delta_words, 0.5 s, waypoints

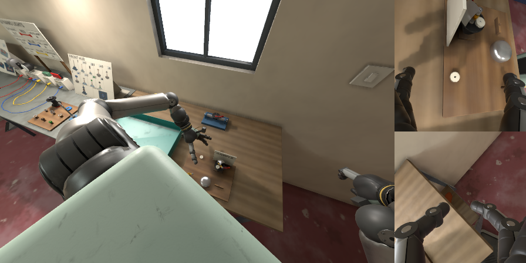R 499 447 124, 38 82 42, 45 23 -86, 30, tips 0 -25 145, 23 103 129, 0 23 147, -23 98 133. L 20 632 346, 48 75 -46, -42 -27 -87, 126, tips 0 75 145, 23 -102 129, 0 -75 147, -23 -102 129. Base. Head 42 52. Camera 702, 0 79 61, 100 0 0

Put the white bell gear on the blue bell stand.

R right 0 close 1t500501500i500500500m500499500r500504496 L right 1 down 2 near 2 tipaway 2 cw 1 tipleft 1 close 2t500498500i500500499m500502500r500500499 B500501500 E499500
